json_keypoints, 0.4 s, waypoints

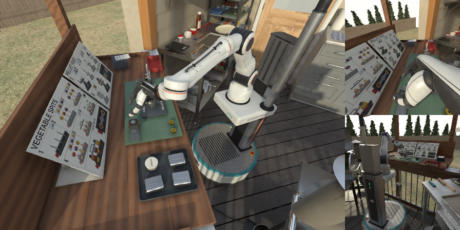R 802 97 1124, 64 -10 -76, -16 -99 0, 41, tips 21 23 176, 22 108 178, 9 63 100, -14 57 88, -30 56 80. Base. Camera 819 696 1649, -25 -66 -71, -94 35 0
{"arm": {"points": [724.9, 108.8, 1215.1, 806.7, 126.6, 1123.8, 796.8, 66.4, 1123.6], "thumb": [21.4, 23.5, 176.1], "index": [21.5, 108.5, 178.0], "middle": [8.9, 63.0, 99.7], "ring": [-14.1, 56.8, 88.2], "little": [-30.5, 55.7, 80.4]}, "base": [0.0, 0.0, 0.000]}

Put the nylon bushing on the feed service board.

{"arm": {"points": [686.7, 68.5, 1278.1, 768.7, 85.9, 1187.0, 758.8, 26.1, 1186.9], "thumb": [21.1, 23.3, 176.0], "index": [21.4, 108.6, 178.0], "middle": [8.9, 61.5, 105.5], "ring": [-14.1, 57.3, 92.9], "little": [-29.8, 55.8, 84.3]}, "base": [-0.1, -0.1, 0.000]}
